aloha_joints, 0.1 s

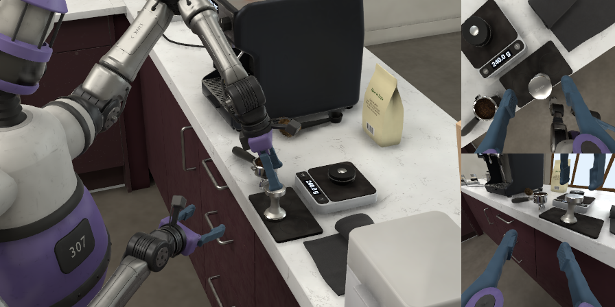R joints 44 7 -76 104 -134 29 15, 339 234 52, 8 96 -25, 96 -14 -26, 71. L joints -20 136 10 121 -76 49 68, 450 377 127, 28 12 -95, 40 -92 0, 77. Torso joints 251. Camera 1050 -983 1067, -40 76 -51, 89 45 -2
[-0.343, 2.374, 0.171, 2.104, -1.326, 0.860, 1.195, 0.77, 0.776, 0.116, -1.328, 1.813, -2.332, 0.513, 0.270, 0.71, 0.251]

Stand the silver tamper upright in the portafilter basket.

[-0.381, 2.348, 0.187, 2.106, -1.380, 0.860, 1.228, 0.71, 0.776, 0.116, -1.328, 1.812, -2.332, 0.513, 0.270, 0.71, 0.251]
